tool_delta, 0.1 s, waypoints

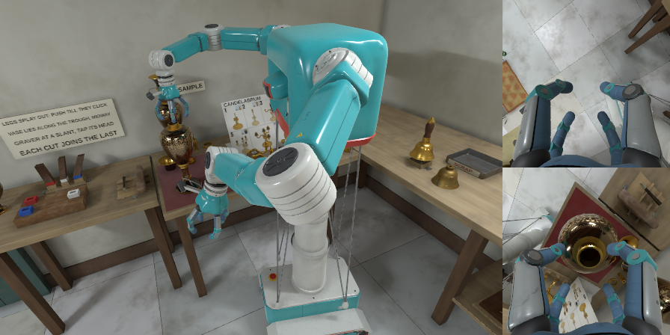R -347 387 1055, -3 100 0, -21 0 98, 81, tips 0 -47 123, 47 0 123, 0 47 123, -47 0 123. L -171 531 561, -34 94 -3, -52 -16 84, 56, tips 0 35 123, 34 0 123, 0 -34 123, -34 0 123. Base. Camera 735, -5 53 85, 100 9 0

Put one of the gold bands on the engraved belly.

R443507483499519496501t500499500i501500500m500501500r500500500 L500499499500500500499t500500500i500500500m500500500r500500500 B500500500
